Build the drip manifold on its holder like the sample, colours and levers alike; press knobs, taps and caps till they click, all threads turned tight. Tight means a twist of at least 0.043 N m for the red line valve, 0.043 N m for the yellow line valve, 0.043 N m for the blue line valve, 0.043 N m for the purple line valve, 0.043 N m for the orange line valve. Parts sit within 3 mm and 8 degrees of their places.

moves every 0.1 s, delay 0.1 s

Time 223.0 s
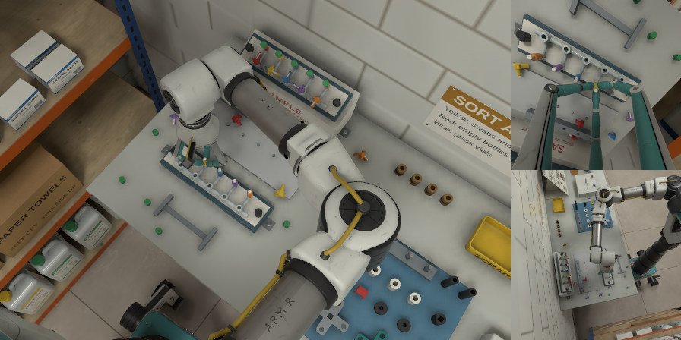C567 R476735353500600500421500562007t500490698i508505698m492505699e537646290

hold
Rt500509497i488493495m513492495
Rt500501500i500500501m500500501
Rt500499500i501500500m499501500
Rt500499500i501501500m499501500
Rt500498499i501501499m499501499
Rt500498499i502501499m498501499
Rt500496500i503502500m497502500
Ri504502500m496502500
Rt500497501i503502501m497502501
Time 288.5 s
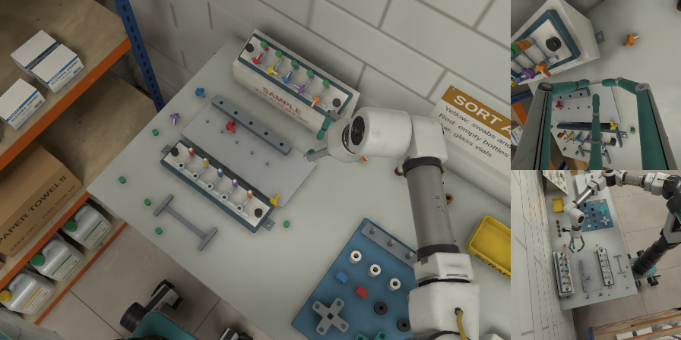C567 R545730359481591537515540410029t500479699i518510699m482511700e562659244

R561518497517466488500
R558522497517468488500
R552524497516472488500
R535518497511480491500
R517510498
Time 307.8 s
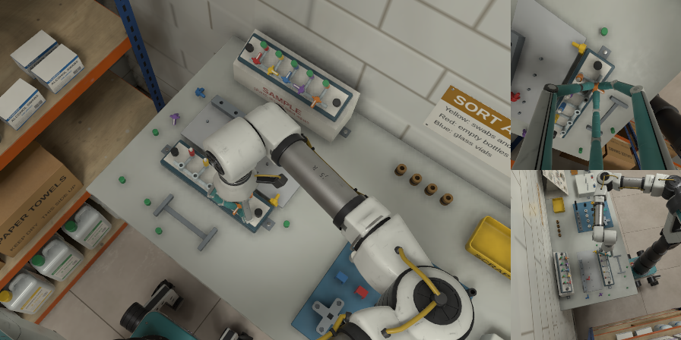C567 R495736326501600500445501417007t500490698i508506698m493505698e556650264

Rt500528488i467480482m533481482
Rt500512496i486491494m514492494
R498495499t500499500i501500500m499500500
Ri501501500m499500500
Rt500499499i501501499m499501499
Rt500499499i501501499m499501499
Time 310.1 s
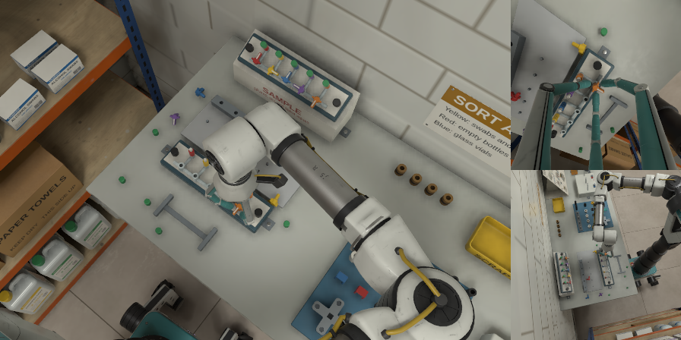C567 R495736326501600500445501417023t500482699i516509699m485509699e556650263

R497471502500498500500
R493465515502492499500
R487470530503483498500
R480483546504474497500
R476494557505468496500
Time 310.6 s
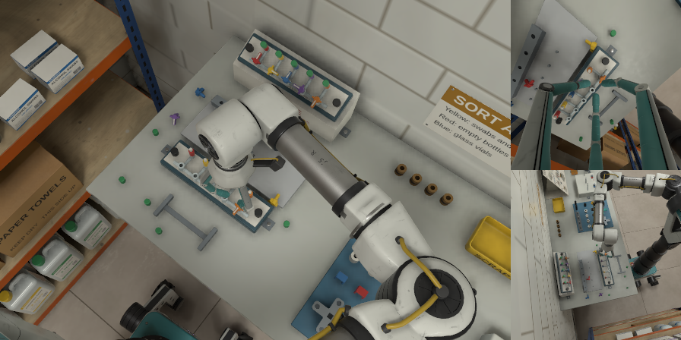C567 R491725336502600504462504407026t500481699i517510700m483510699e553645270

R474503562506465495500
R474505564506464494500
R474506564506464493500
R474506564506464493500
R474507564506464492500
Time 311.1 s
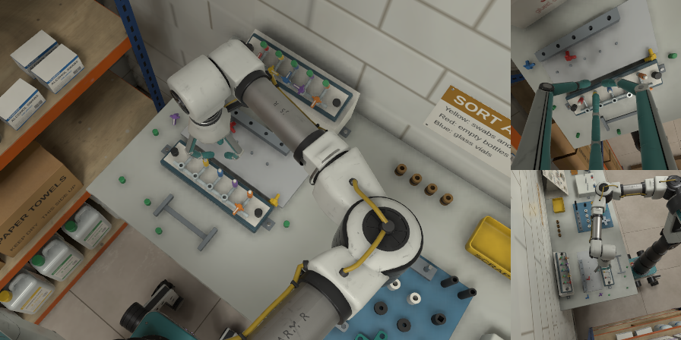C567 R482727361506599512508511401026t500481699i517510700m483510699e539645288

R474507564506464491500
R474508563506465490500
R474510562506466490500
R476514559505467490500
R477518556504469490500
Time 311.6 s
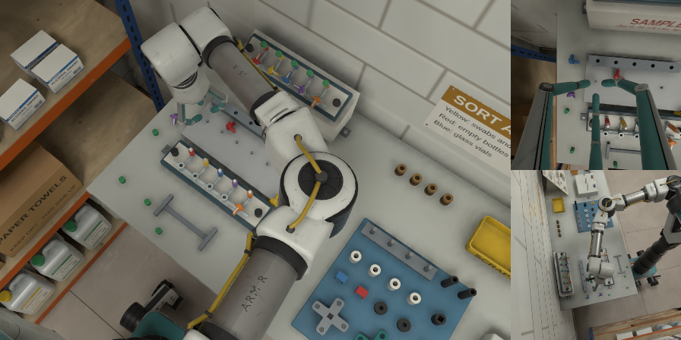C567 R472731387510597522556513418026t500481699i517510700m483510699e519646303

R479523551504471490500
R481525545504475491500
R487519530503483493500
R493510516502491496500
hold
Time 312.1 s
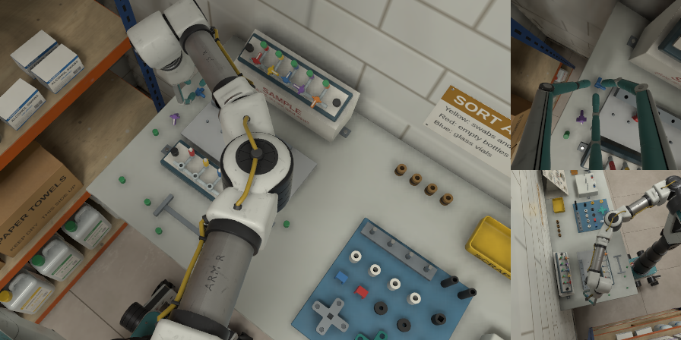C567 R465739405513595529580508440026t500481699i517510700m483510699e503650310

hold
hold
hold
hold
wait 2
R499506499
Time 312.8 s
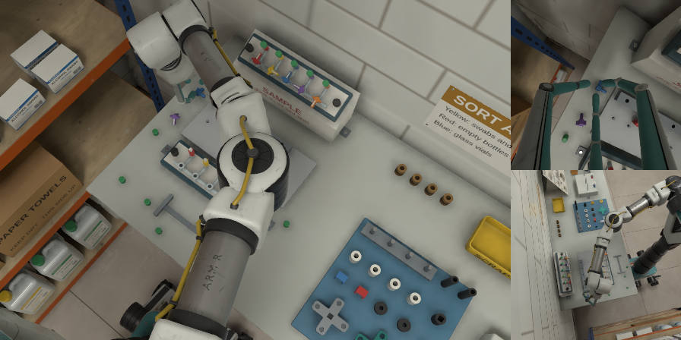C567 R465740405513595530580508441026t500481699i517510700m483510699e503651310

R500512499500500501500
R500516499
R500514500
R500510500
hold
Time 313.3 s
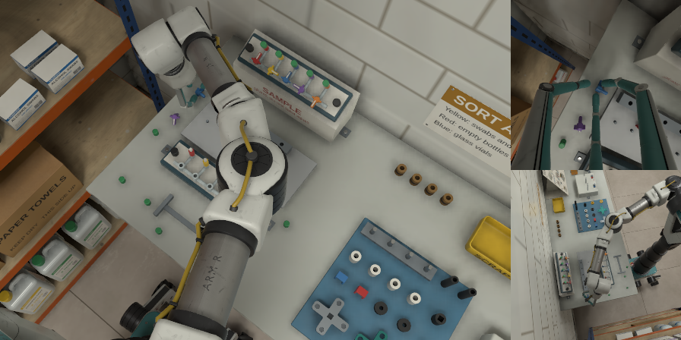C567 R466745405512595529580509441026t500481699i517510700m483510699e502654309

hold
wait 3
Ri497498500m503498501
hold
hold
Ri496498500m503499501
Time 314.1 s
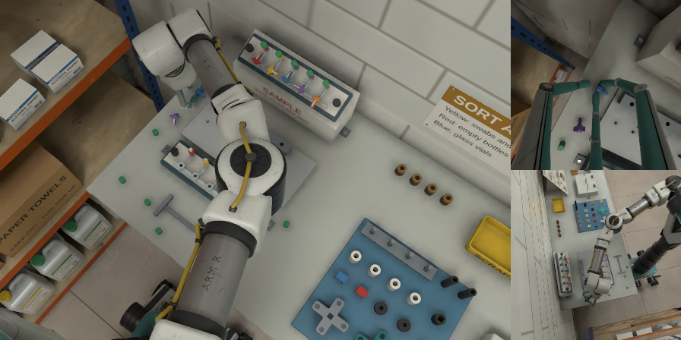C567 R466746405512595529580509441022t500481699i514509700m486508700e502654309

Rm504498500
R498499499i497498501m504498499
Ri497497501m507496498
Rm508497497
Ri494497499
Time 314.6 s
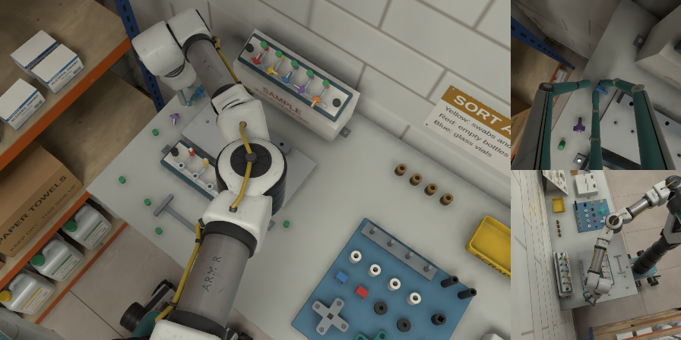C567 R466745405512595530580508441019t500481699i515507702m490505700e502654309

hold
Rm506499498
Ri495498498m506500498
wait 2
R498500500i499501499m503499501
hold
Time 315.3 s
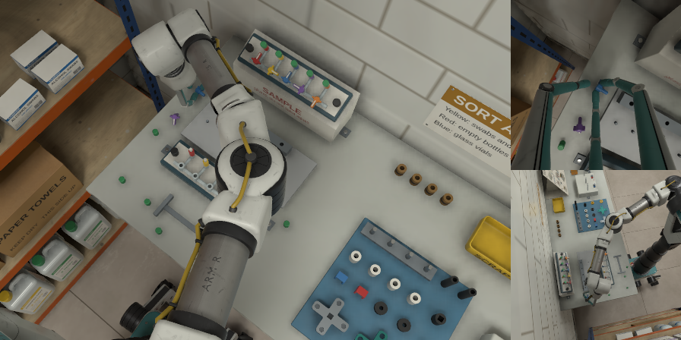C567 R466745405512595530580508441019t500481699i515507701m491505699e502654309

Rm504499501
Rm505499499
Rm507499498
Ri499501499m508499497
hold
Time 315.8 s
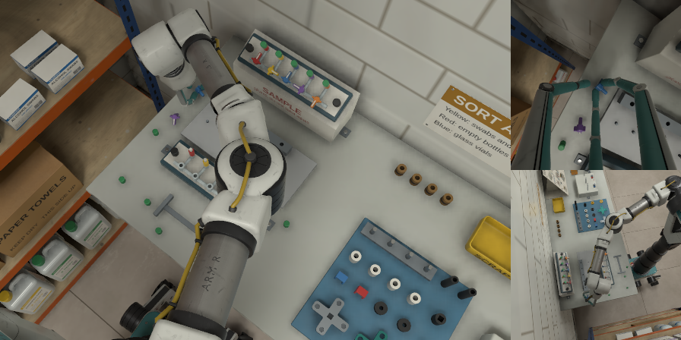C567 R465746405512595530580509441018t500481699i518509701m494503700e502654309

hold
hold
R496486496499497500500
R492473490498493502500
R484466477495483505500
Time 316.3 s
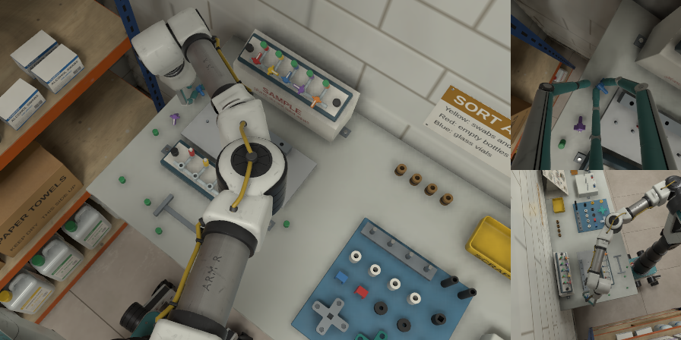C567 R464741403509595529583509445018t500481699i519510700m495503699e503652309

R476469464493474508500
R471477455492467511500
R468485451492464513500
R467492450494463514500
R467496450496463515500
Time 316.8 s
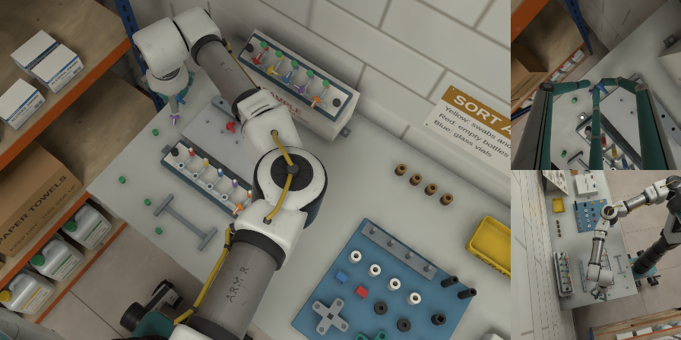C567 R452734386486597519597518481018t500481699i519510700m495503699e517652303

R467499451499463516500
R467501451500464517500
R467506452502466518500
R468511455504468518500
R472519460505472516500
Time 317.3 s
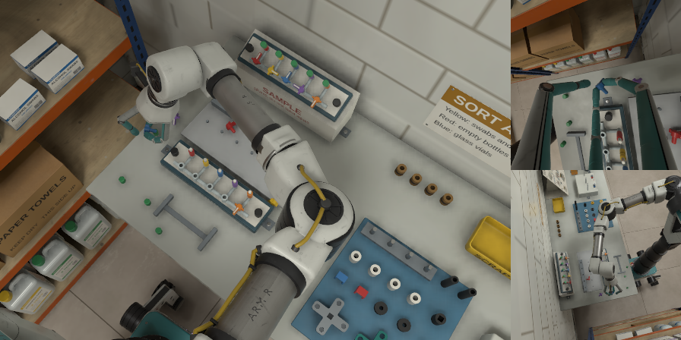C567 R436736363455589504585541534018t500481699i519510700m495503699e526665294

R476523466505477514500
R484525477503484510500
R490524487
R495517495
hold
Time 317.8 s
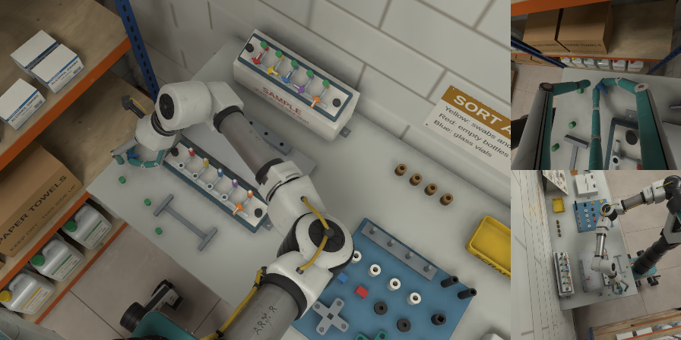C567 R431744355445584498572548549018t500481699i519510700m495503699e526676288

hold
hold
hold
R499499500
hold
hold
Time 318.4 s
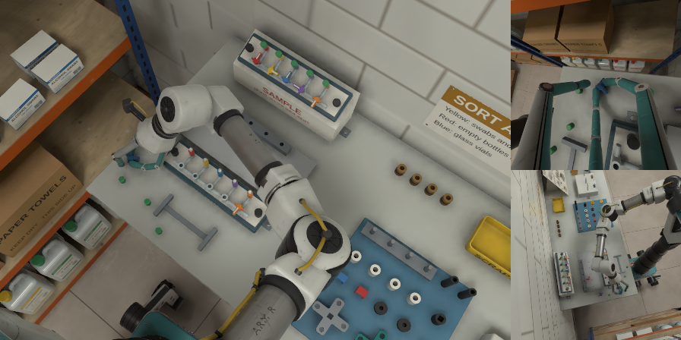C567 R431745355445584498572548549018t500481699i519510700m495503699e526677288

hold
R499500500
R499501500
hold
hold
hold
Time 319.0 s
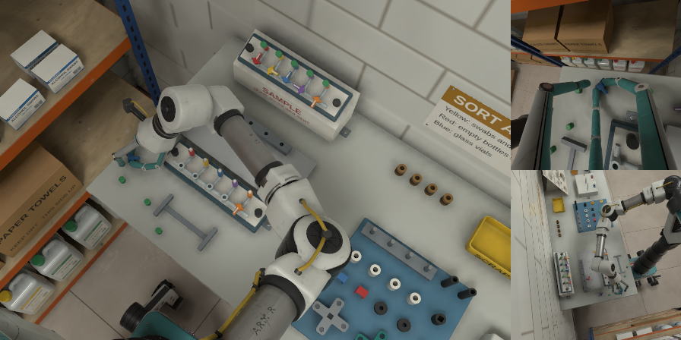C567 R431745355445584498572548549018t500481699i519510700m495503699e526677288

R498500499i501503499m497502499
Ri501504499
Ri501505499
Rm497502499
Ri500499500m496502500
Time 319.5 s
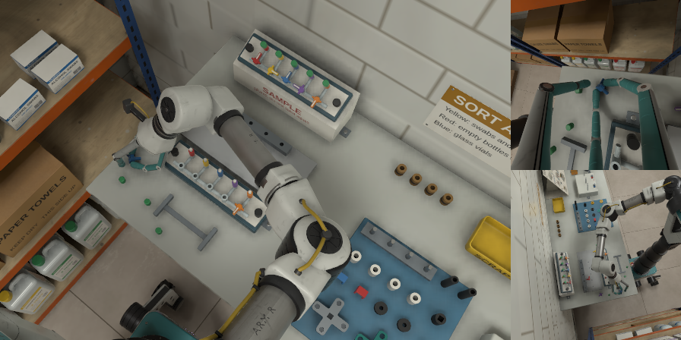C567 R431745355445584498572548549022t500481699i520514699m493505698e526677288

Ri499497500m495502500
Rm494503501
Rm494503501
Rm494503501
Rm495503501
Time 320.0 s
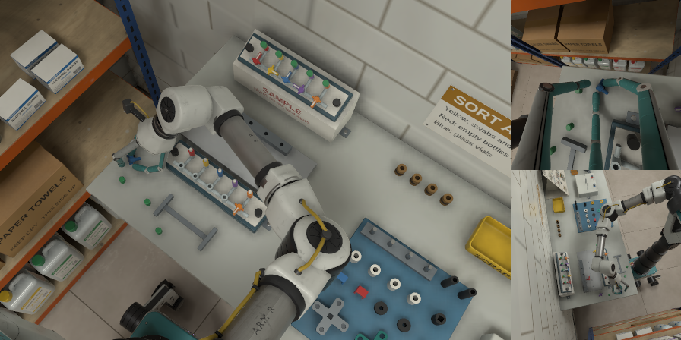C567 R431745355445584498572548549027t500481699i519512699m485509699e526677288

hold
Rm495503501
Rm494504501
Rm493505502
R499494500501500499500t500498500i499499500m500500501
R498483499501501498500m501500501
R496475499503504493500
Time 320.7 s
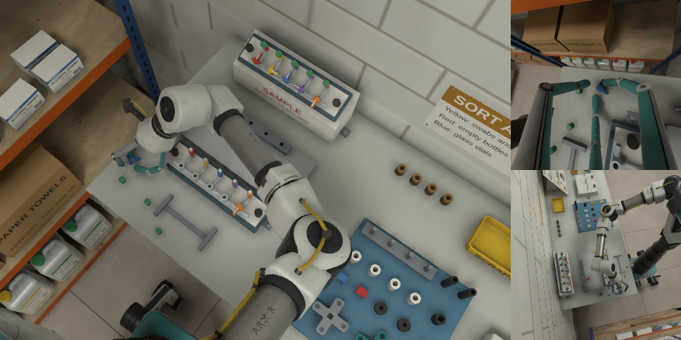C567 R431743355446584498573548549030t500479699i518511699m481511700e526676288

R493473498506508483500
R489480497509512475500
R487488496511515471500
R487499496513516470500
R487507496514517470500
